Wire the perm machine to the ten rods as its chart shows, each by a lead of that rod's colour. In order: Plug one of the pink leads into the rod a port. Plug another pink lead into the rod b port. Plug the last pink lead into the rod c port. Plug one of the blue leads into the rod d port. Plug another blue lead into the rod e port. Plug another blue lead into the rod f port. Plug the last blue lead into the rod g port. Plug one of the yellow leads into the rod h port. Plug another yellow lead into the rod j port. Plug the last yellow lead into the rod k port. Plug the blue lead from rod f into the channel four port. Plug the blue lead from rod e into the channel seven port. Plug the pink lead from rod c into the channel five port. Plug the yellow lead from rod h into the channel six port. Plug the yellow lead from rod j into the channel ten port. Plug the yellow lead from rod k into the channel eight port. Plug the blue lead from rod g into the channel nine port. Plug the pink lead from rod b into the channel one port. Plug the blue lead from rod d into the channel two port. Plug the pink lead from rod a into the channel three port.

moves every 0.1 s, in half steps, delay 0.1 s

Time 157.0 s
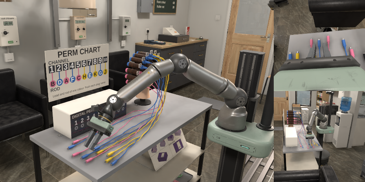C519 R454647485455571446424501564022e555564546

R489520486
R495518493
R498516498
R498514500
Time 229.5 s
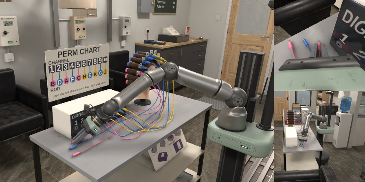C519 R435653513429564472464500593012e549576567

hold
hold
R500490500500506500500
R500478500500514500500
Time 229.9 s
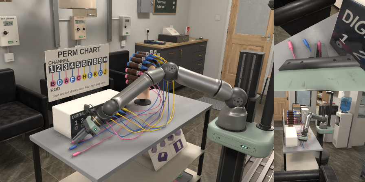C519 R435653513429565473464500593012e549575566

R500464498500524500500e514462455
R498454502500532500500
R502448502500534500500
R506448501502536500500
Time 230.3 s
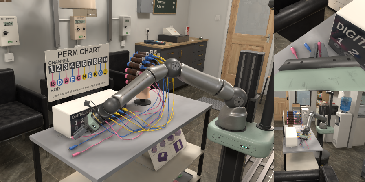C519 R434644513425564486483501598012e553567556

R514460499502538500500
R526470497500536500500
R538482495500536500500
R548492493500538500500
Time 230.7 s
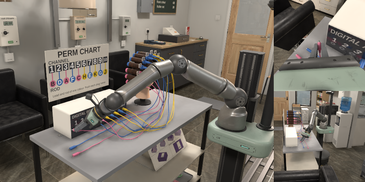C519 R440635513424564510514501599012e558560545

R552498493502538500500
R548502497502536500500
R531510504500536498500
R510516512500536498500
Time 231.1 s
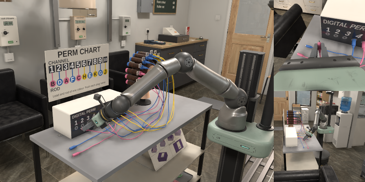C519 R449635512429564528537501593012e560559537

R489524520502536498500
R478524522502532500500
R477522520500524500500
R484514515500516502500
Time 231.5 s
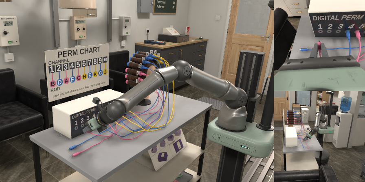C519 R446640516439565546560500580012e555571532

R491506508500508502500
hold
hold
hold
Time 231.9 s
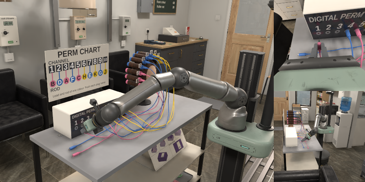C519 R445641518441564549564500577012e555574531

R489502508500500498500
R477502518
R474502523
R475500521
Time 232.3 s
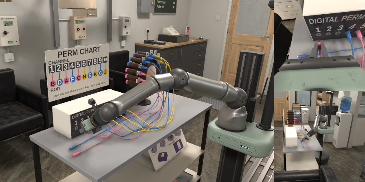C519 R442641521442565549564500577012e553578532

R481500516
R484500513
R488500510
R488500510
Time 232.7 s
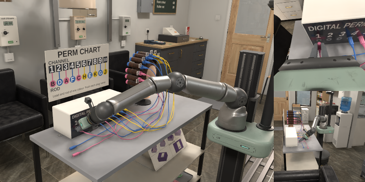C519 R438641524442565549564500577012e551582533

R484500513
R482500515
R484502513
hold
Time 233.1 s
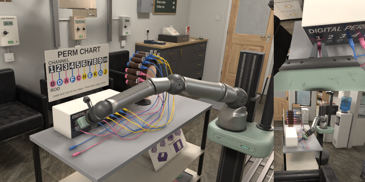C519 R436641525442566549564500577012e551584533

R496502503
R504500497
hold
R504500499
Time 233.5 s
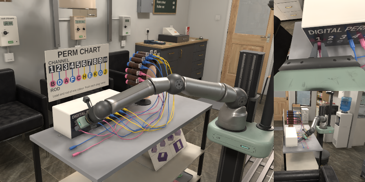C519 R436641525441565548564500577012e551582533

hold
hold
R504500497502502500510
hold
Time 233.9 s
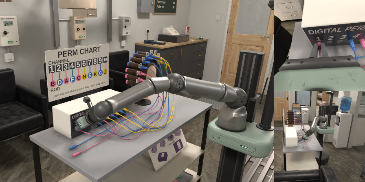C519 R436641525441565549564500577013e551583533

hold
hold
R507494495
R518482485e507474507
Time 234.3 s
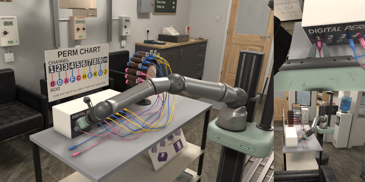C519 R437641524442564549564499577022e551582532

R530466474500494500500e516446507
R541458466500486500500
R542462462500478502500
R529478470500470502500
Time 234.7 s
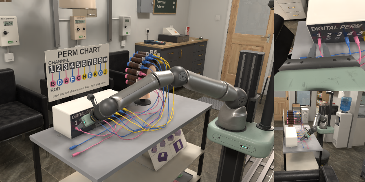C519 R444634518437564545558500581022e557566534

R518488476500464502500
R510488476500464502500
R505486473500464502500
R501486473500462502500
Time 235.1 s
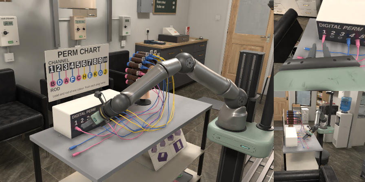C519 R448631512427562527535500594022e562555539

R500488476500462502500
R498496478501464504500e507482529
R499508484501464504500
R499516492499462504500
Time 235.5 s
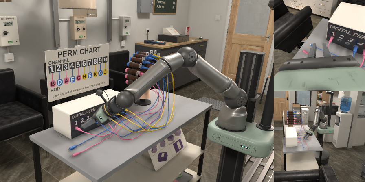C519 R448629507420560506507500600022e564551544

R499522496498462502500
R500528500498466502500
R502526498498470502500
R502520500500478502500
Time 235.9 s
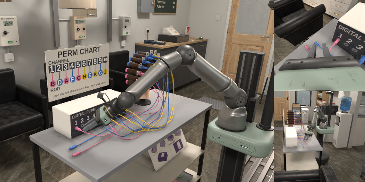C519 R448634506420558484480500598022e562552551

R500510500500488500500
hold
R500500500500498500500
hold
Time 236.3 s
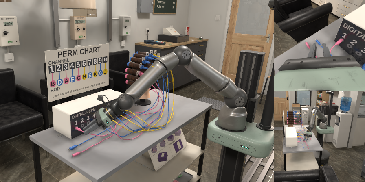C519 R448636506422558477472500596022e561553554

hold
R484504491498498500514
R467510486
R456514482500496502500
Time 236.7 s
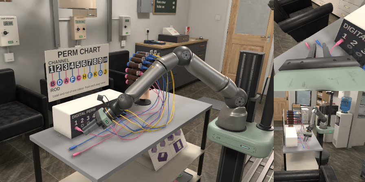C519 R446637505422558476471501596036e560556552

R453514478500496502500
R460522481500496502500
R470526483
R479530496
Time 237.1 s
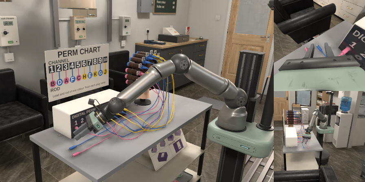C519 R437641501422557474468500595036e556564543

R489530494500498500500
R494530499
R496530501
R500528498
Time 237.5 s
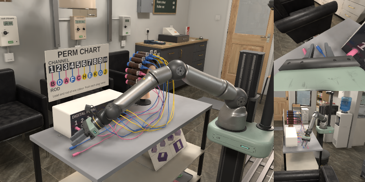C519 R434648500423557473467500594036e553570545

R500524500
R500514500
hold
hold
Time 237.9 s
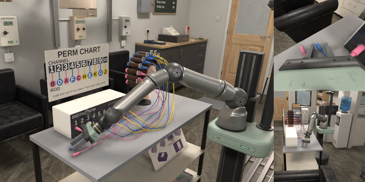C519 R434652500422557473467500595036e551573548

R500500500500500500464
hold
hold
hold
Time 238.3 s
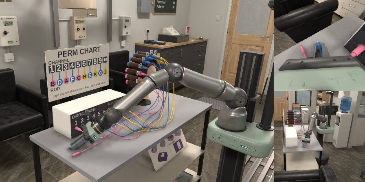C519 R434652500422557473467500595012e551573548

hold
hold
R500488500500506500500
R500474500500514500500
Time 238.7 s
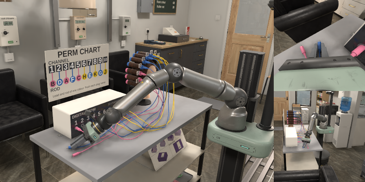C519 R434652500422557474468500595012e552572546

R500460500500520500500e525470438
R500452502500524500500e527470446
R505448505500528500500e524470465
R512450510500532500500
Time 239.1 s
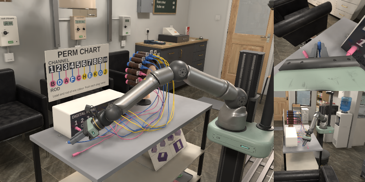C519 R434643500419557486483501599012e557565536

R524462518500536500500
R537474526500536500500
R547486532500536500500
R554494539500536500500
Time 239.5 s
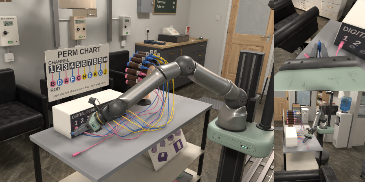C519 R441635505418557507509501600012e563558530

R558500540502536500500
R559502542502536498500
R550506542500536498500
R536510542500536500500
